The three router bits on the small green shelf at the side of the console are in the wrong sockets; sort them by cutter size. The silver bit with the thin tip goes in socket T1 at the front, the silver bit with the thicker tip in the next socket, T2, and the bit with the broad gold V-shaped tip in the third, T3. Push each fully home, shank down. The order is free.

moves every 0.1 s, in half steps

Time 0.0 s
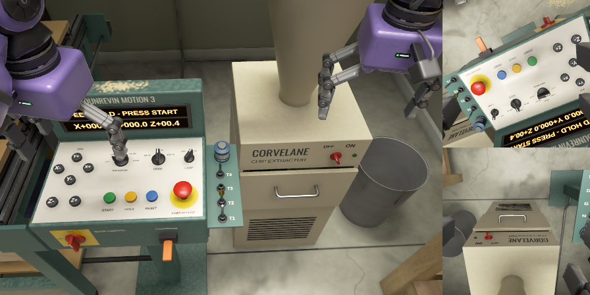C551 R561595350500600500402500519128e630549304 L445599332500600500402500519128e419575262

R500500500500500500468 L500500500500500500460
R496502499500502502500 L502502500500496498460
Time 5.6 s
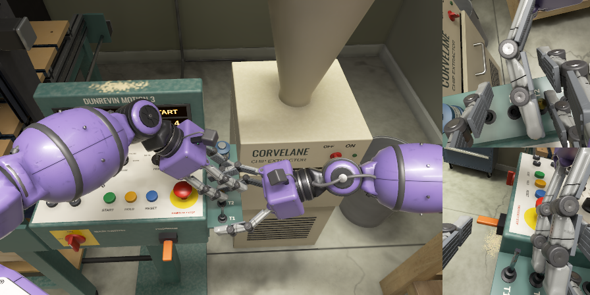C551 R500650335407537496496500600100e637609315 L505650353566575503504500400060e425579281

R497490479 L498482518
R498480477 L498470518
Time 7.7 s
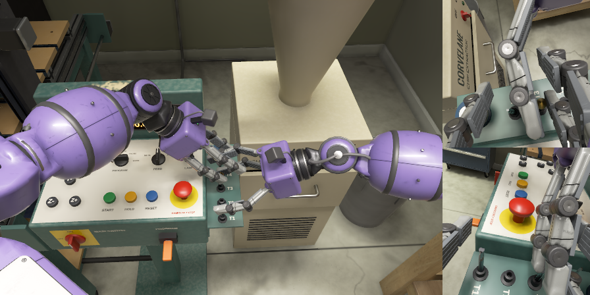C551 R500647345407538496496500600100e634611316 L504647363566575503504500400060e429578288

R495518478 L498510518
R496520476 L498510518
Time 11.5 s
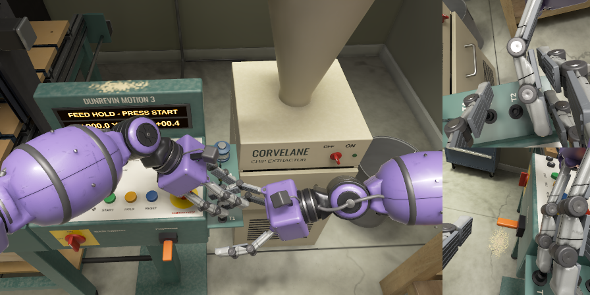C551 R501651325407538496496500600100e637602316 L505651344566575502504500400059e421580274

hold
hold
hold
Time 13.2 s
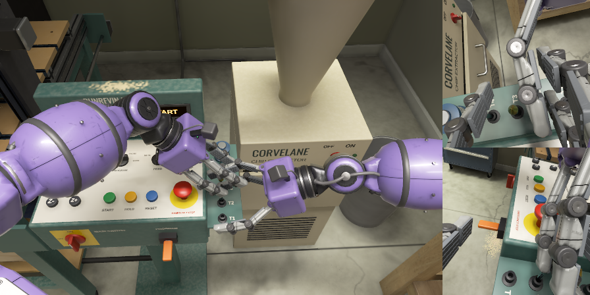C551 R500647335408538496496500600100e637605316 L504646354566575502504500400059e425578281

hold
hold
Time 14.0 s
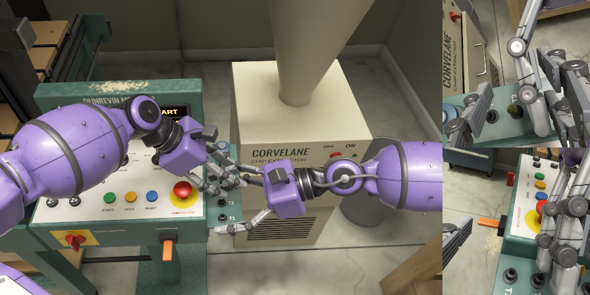C551 R500649335408538496496500600100e637607315 L504648354566575502504500400059e425578281

R497518479 L499510518
R498518477 L498512518
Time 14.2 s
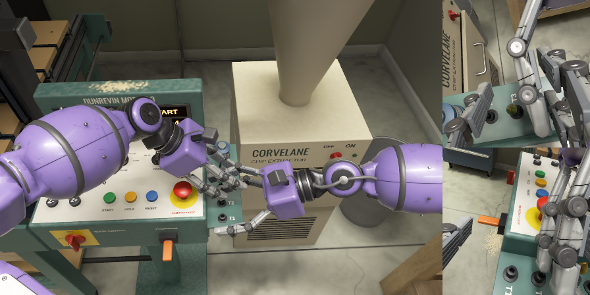C551 R500650335407538496496500600100e637608315 L505650354566575502504500400059e426578282

R498516477 L498510518
R496514476 L498506518
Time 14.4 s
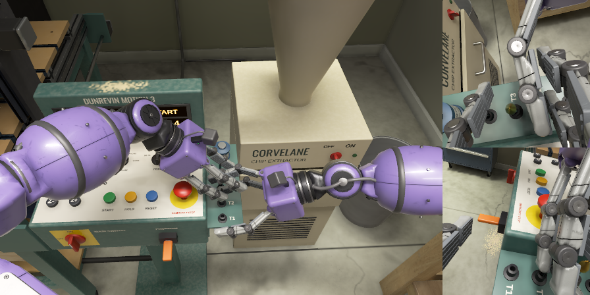C551 R500651335407538497496500600100e637609315 L504651354566575502504499400059e426578282

R496514476 L498506518
hold
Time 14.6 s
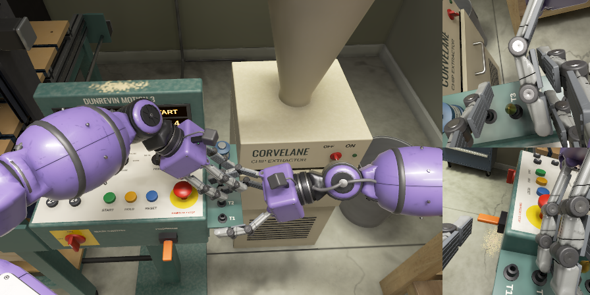C551 R500651335407538497496499600100e637609315 L504651354566575502504499400059e426578282

hold
R499508487492496500500 L500504510508500500500
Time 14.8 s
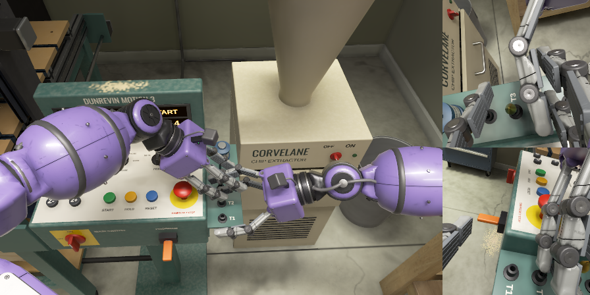C551 R500651335407537497496499600100e637609315 L504651354566575502504499400059e426578282

R499502496494498499500 L500502502504500501500
R499498506494500499500 L500500494
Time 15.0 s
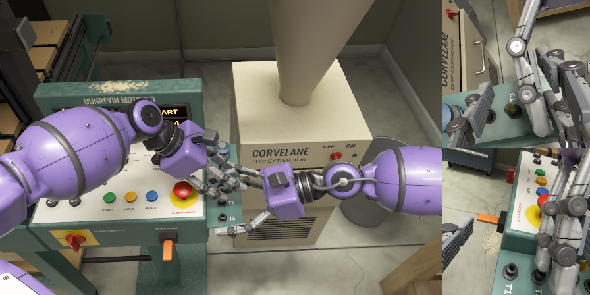C551 R501651335407538496496499600097e637610315 L504651353565576502504499400056e426578282

R499492512496500499500 L501494490502500499500
R500476510 L500476490
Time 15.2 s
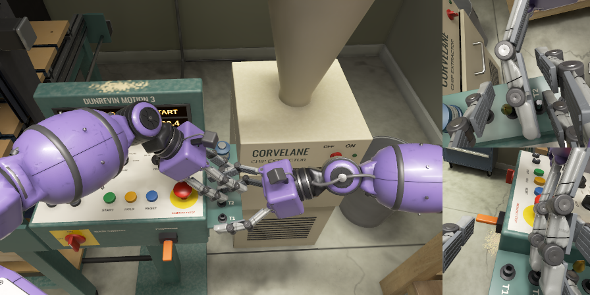C551 R500650336408538496496500600096e637610315 L504650352566575503504500400056e425579280

R500458506 L501458496
R501448504e501458502 L500448502
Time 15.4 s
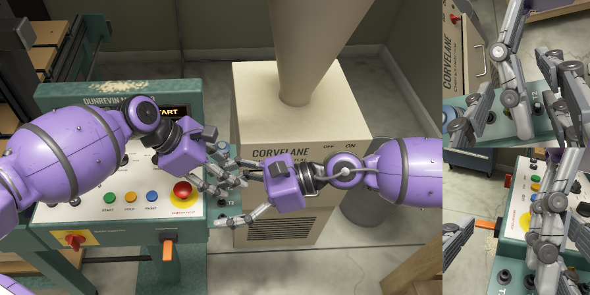C551 R500645337407538496496501600096e637607315 L504645352566575503504500400056e424579279

R499448512e497462503 L500450510
R499464531e495488503 L500464531
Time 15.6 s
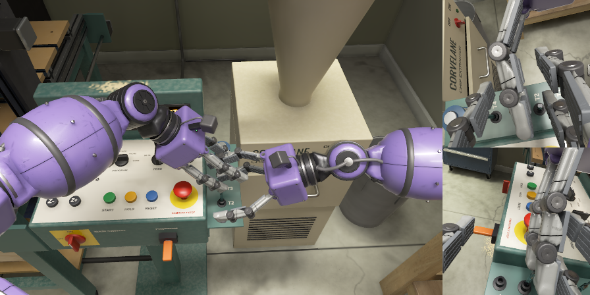C551 R500640338408538496496500600096e637602316 L504639354566575503504500400056e424579278

R499482551e491510504 L499484551
R498496564 L498496564
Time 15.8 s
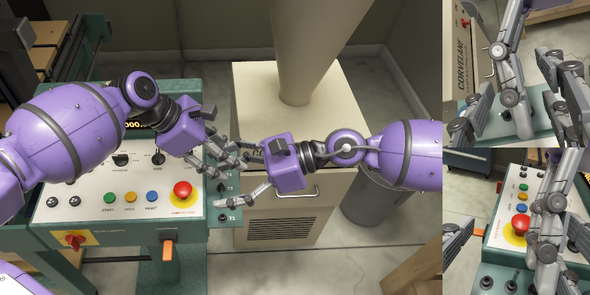C551 R500638345408538496496500600096e636603316 L504638360566575503504500400056e426577282

R497500567 L497502567
R496508557 L497508559e531496547
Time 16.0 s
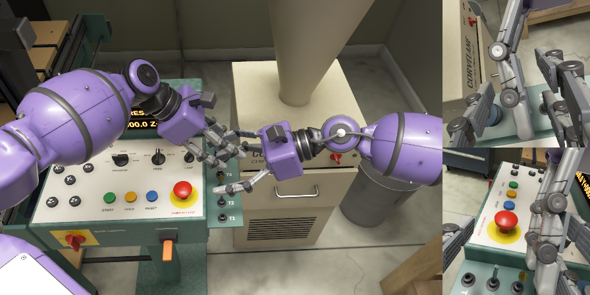C551 R500638352408538496496501600096e633606317 L504638367566575502504500400056e430576288

R497518545 L497516545
R498530526 L498530524
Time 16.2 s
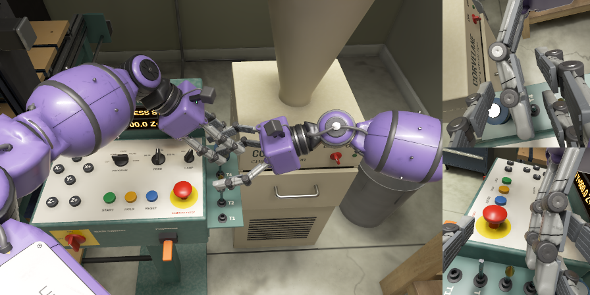C551 R500641356408538495495501600096e630610318 L504641371566575502504500400056e433576292

R499536510 L499536510
R502540500502502500500 L500540500
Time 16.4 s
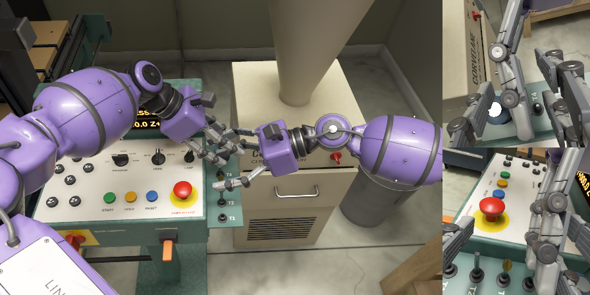C551 R500645357408538496496501600096e630613318 L504645372566575502504500400056e434576294

R500536498 L500538500
R500528494 L499528504
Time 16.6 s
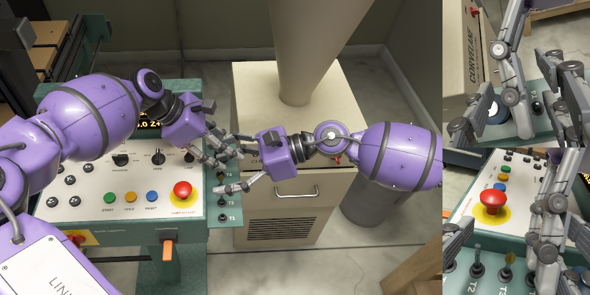C551 R500649356407538496496500600096e630616317 L504649372566575503504500400056e435577295

R499520489 L500518510
R498512483498498500500 L499508514502500500500
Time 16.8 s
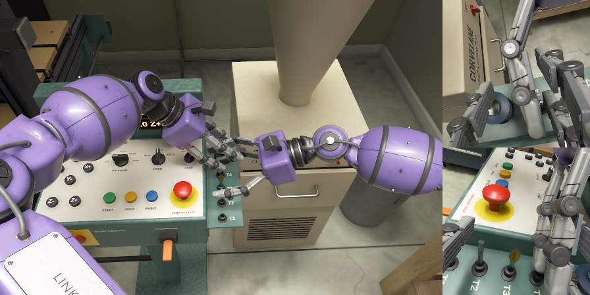C551 R500651355407538497496500600097e630617317 L504650373566575503504500400056e436577296

R497506481494496500500 L498500516506500501500
R497504479 L498498518508498502500
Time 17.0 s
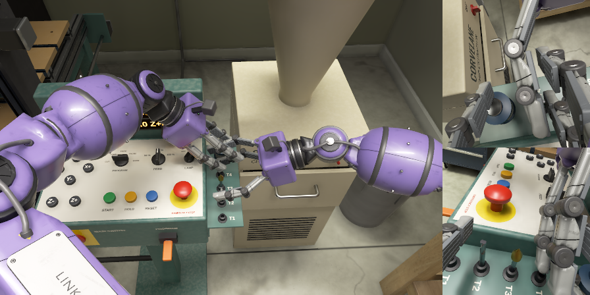C551 R500651355407537496496501600099e630618317 L504650374566575503504501400059e436577297

R496504476494496499500 L498498518508498500500
R496504476 L498498518
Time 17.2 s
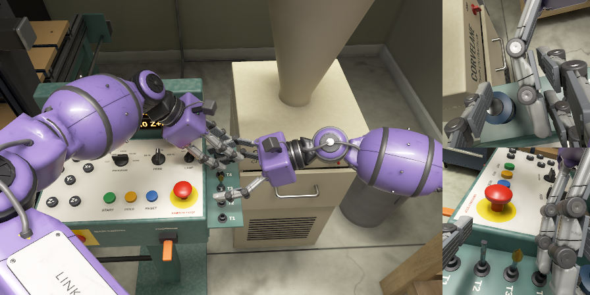C551 R499651355407537496496500600100e630618317 L504650374566575503504500400059e436577297

R495504478492496498500
R495504478492496498506 L498496518508500500507
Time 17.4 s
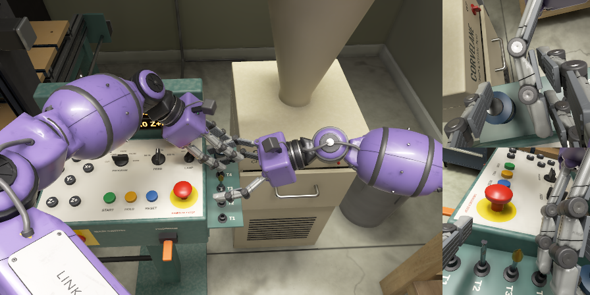C551 R499651355407537496496500600100e630618317 L504651374566575502504500400059e436577297

hold
hold
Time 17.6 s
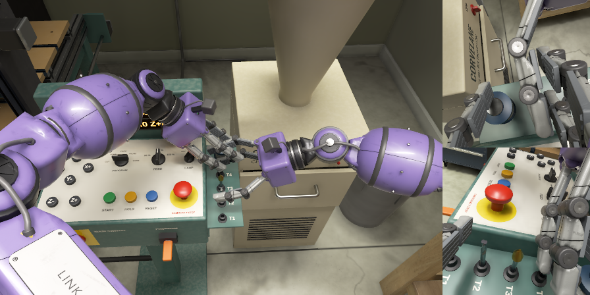C551 R499651355407537496496499600100e630618317 L504651374566575502504499400059e436577297

hold
L498496516
hold
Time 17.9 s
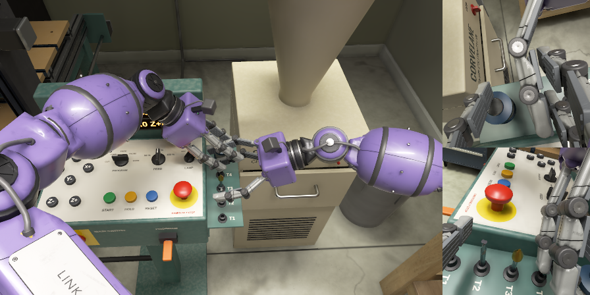C551 R499651355407538496496499600099e630617317 L504651374566575502504500400060e436577297

hold
R495494478 L498488516
R495484478 L498476516
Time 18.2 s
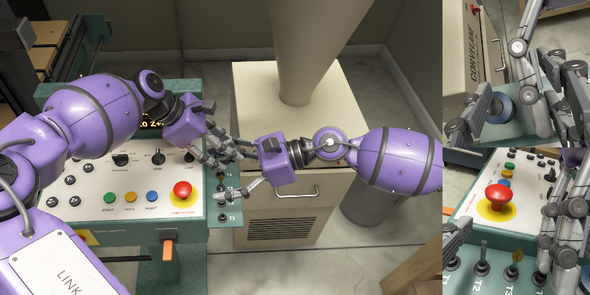C551 R499651355407538496496500600099e630617317 L504651374566575502504500400060e436577297

R496464476 L498456516
R496448474 L499438514
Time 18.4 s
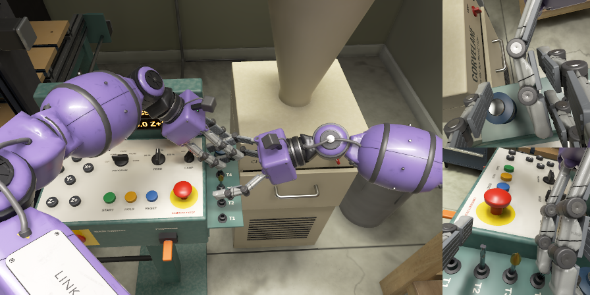C551 R499648355408538496496500600099e630615317 L504647374566575502504500400060e436577296

R497442470 L498434510
R497448464 L497440503
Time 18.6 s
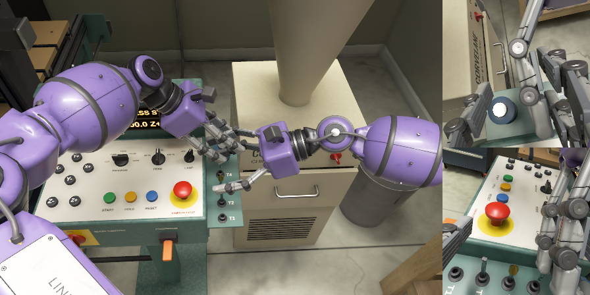C551 R500641354408538496496499600099e631610317 L504641373566575502504500400060e435576295

R496458450e513456499 L497450487
R497470429 L500462469510500500500
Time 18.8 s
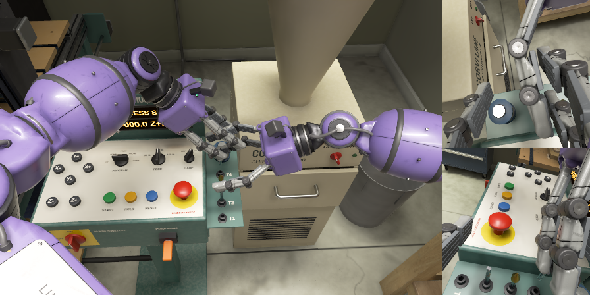C551 R499636351407538496496500600099e633605317 L504636371565576502504500400060e433575291

R499484413 L500476452
R499496405 L500488442
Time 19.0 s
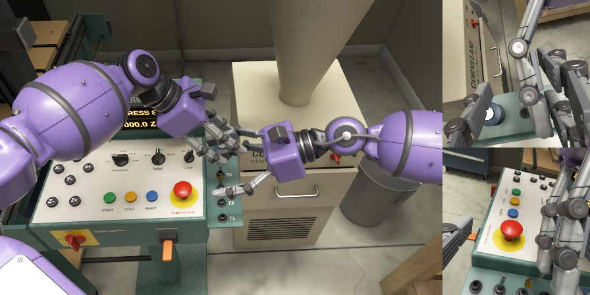C551 R500634345407538497496499600099e635601316 L504633364565576503504500400060e429576286

R500504403 L501496440
R502506403 L500500442
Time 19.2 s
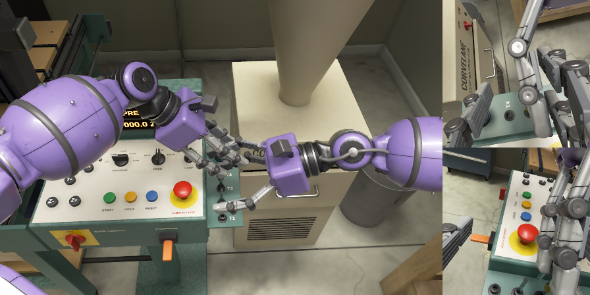C551 R500634337407537497496499600099e637597316 L504633356565576503504500400060e425578280

R501516414 L500508452e475514452
R500526426 L499518465e483508463
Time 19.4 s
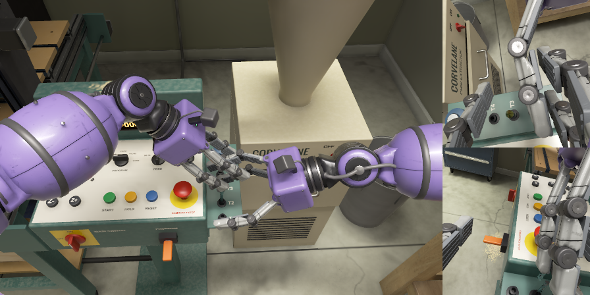C551 R501635330407537496496499600099e638593315 L505634349565576503504500400060e422580275

R500540444 L498532483
R498546460 L498540500
